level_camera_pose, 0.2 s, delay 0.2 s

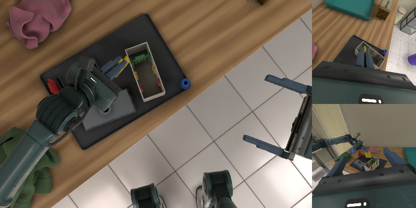R 202 642 28, -93 7 36, 36 -2 93, 110. L -81 792 141, 51 63 59, 76 0 -65, 3. Base. Camera 968, 1 100 6, 100 -1 0
R551661257407507536536498593110 L480698285551563559576500435003 B500500500

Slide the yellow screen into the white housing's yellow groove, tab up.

L485698284566563540552500415000
